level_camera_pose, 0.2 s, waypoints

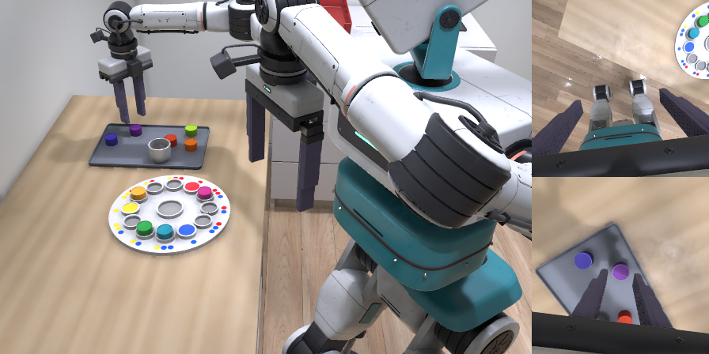R -335 725 1250, 0 100 0, 64 0 77, 42. L 28 488 663, 0 100 0, -50 0 86, 128. Base. Camera 790, 1 59 80, 100 -2 0
R416681563500600500564500577042 L507622416500600500450500586128 B500500500

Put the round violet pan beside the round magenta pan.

hold
